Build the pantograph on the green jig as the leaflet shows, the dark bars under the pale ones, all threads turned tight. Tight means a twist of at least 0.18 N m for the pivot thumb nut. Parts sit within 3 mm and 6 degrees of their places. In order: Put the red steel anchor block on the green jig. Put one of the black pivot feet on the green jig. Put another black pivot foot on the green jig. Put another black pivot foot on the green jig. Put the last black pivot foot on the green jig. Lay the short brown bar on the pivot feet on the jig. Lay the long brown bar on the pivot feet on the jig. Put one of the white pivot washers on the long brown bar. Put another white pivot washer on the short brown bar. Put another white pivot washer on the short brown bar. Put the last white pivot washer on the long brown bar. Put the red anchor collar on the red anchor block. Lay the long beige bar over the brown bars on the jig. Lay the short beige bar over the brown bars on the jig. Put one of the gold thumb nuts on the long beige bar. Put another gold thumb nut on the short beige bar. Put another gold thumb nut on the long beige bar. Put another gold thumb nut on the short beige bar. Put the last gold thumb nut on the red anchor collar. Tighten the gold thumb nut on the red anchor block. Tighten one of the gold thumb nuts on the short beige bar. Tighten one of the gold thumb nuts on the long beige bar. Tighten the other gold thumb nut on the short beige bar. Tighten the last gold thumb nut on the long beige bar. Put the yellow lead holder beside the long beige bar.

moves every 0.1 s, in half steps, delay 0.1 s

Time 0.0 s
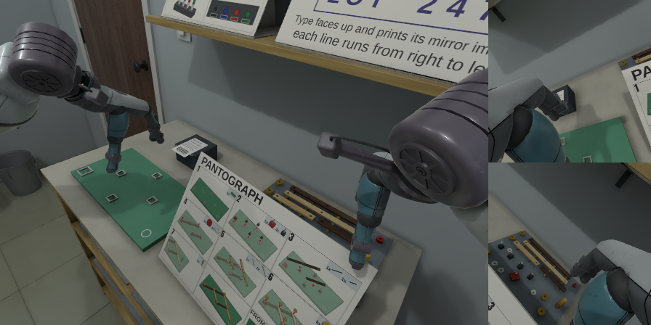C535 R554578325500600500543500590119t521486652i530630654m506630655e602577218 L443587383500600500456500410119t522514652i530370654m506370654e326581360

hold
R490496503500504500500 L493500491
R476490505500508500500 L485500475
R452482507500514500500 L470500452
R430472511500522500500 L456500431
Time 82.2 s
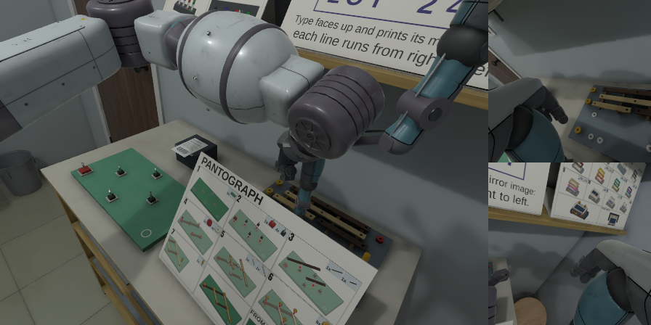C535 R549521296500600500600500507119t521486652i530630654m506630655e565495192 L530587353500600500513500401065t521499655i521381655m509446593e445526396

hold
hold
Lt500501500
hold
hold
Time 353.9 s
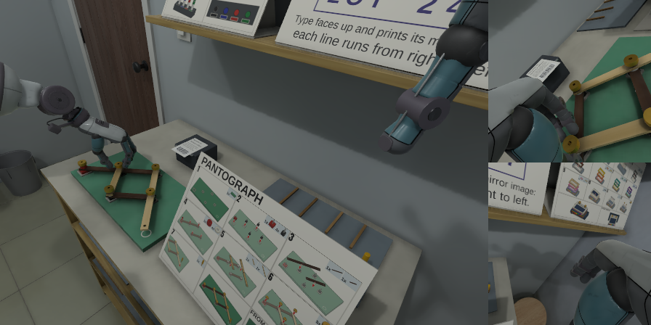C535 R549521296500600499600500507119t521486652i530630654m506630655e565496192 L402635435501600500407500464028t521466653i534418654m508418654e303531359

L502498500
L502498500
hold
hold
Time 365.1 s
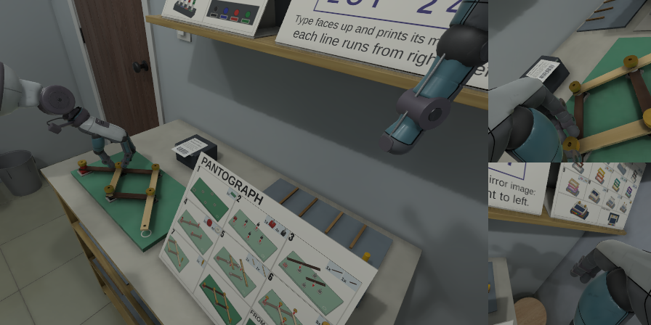C535 R549521296500600500600500507119t521486652i530630654m506630655e565496192 L402635435500600500407500464017t522461652i534423654m509422654e302532358

L500500502500564500500t500492498i499504499m500504499
L501500504500578500500t500490498i499505499m500505499
L501500504498592500500t500489497i499506499m499505498
L500500502498604500500m499506498
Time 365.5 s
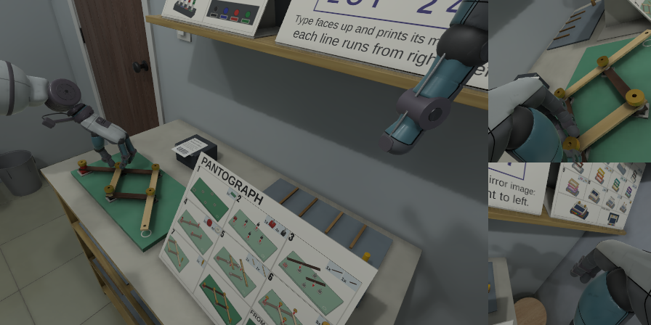C535 R549521296500600500600500507119t521486652i530630654m506630655e565496192 L402635435501600501400500503017t522460653i534423654m509422654e305540363

L502500501499610502500t500488497i499508498m500507498
L503500503499610502500
L502502501499610502500
L502502501499608504500
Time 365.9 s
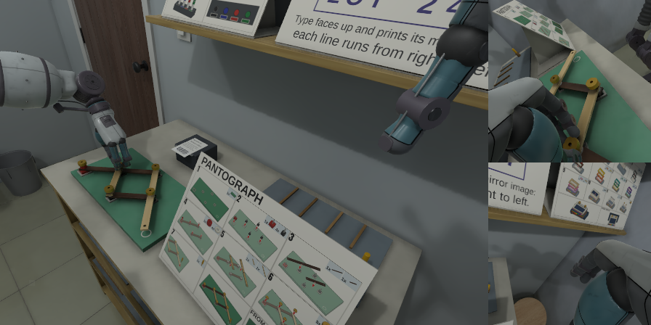C535 R549521296500600500600500507119t521486652i530630654m506630655e565496192 L402635435502600501429500571016t522460653i534424654m509423654e318546377

L502500501499608504500t500489497i499506499m499505498
L502500501499610504500t500490497i499505499
L502502500499610504500m500504498
L502502500501586504500t500491497i499504498
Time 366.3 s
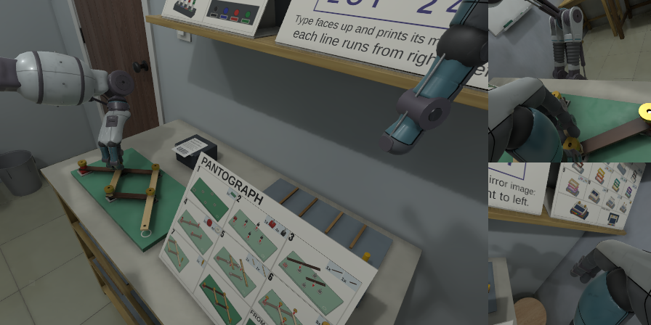C535 R549521296500600499600500507119t521486652i530630654m506630655e565496192 L402635435503600501489500599016t522460653i534424655m509423654e331549388

L502500500501544504500t500492498
L500500500501514504500
Lt500490498i499505499
Lt500491498
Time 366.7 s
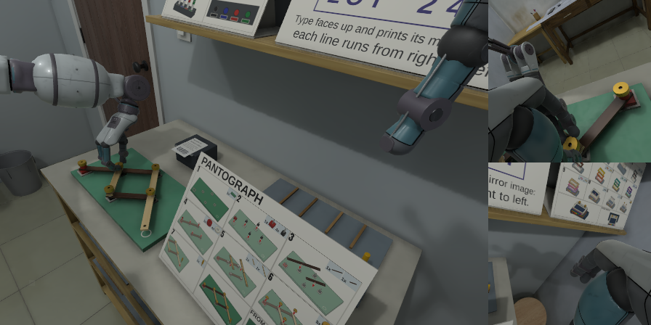C535 R549521296500600499600500507119t521486652i530630654m506630655e565496192 L403635435501600500537499593017t522461653i534424654m509423654e336550391

hold
L500500500500492500500t500496499i500502499m500502499
L500500500500480500500t500500499i500500499m500501500
L498500500500456500500t500501500i500499500m500499500
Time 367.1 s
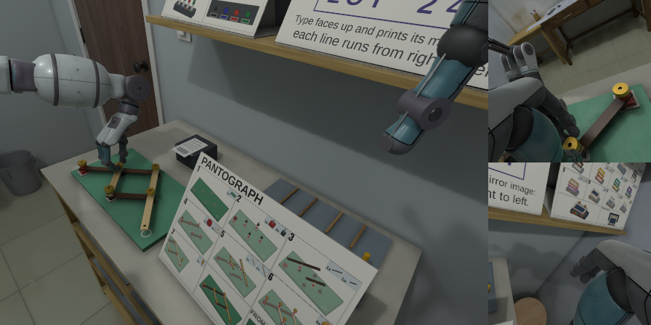C535 R549521296500600500600500507119t521486652i530630654m506630655e565496192 L403635435501600500535500594017t522461653i534424655m509423654e336550391

L498502499500426500500e471496480
L498500499500404500500t500501500i500499500m500499500
Re501502504 L496500501500398498500i500499500m500499500e442494460
L496498501500396498500t501503500i500496500m500496500
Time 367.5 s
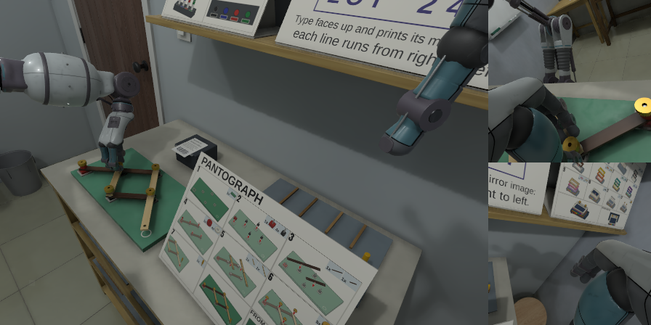C535 R549522296500600499600500507119t521486652i530630654m506630655e565496192 L403636435499600501490499599021t521463653i534422655m509421654e331549388

L498500499501394496500m500497500
L497500497501394498500t500502500
L500498498501396496500e421482426
L500498498501396496500
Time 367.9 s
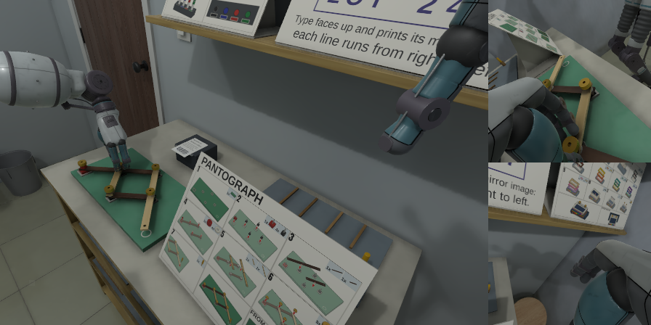C535 R549521296500600500600500507119t521486652i530630654m506630655e565496192 L402635435499600500426499567027t522466653i534419655m509418654e318546377

L498498499501396496500t500501500
L497498497501404498500
L499498496503416497500
L501500498503426497500
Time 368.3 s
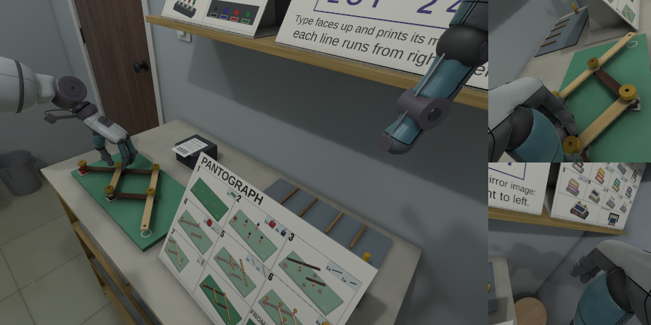C535 R549521296500600500600500507119t521486652i530630654m506630655e565496192 L402635435499600499400499501027t522466653i534418655m509418654e305540364

L501500498503446497500
L502498500503474497500
hold
hold
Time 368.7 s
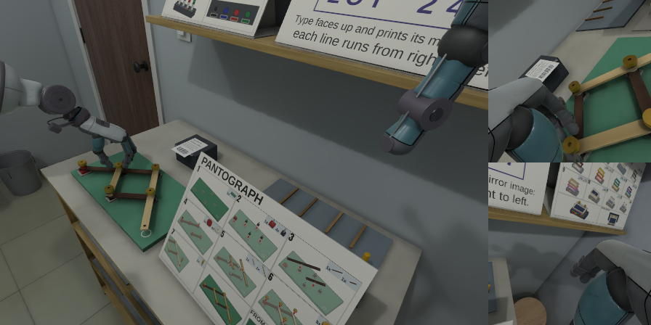C535 R549521296500600500600500507119t521486652i530630654m506630655e565496192 L402635435500600500407500464028t522466653i534418655m509418654e303531359

hold
hold
Lt500498500i500502500m500502500
Lt500495500i500505500m500505500
Lm500505500
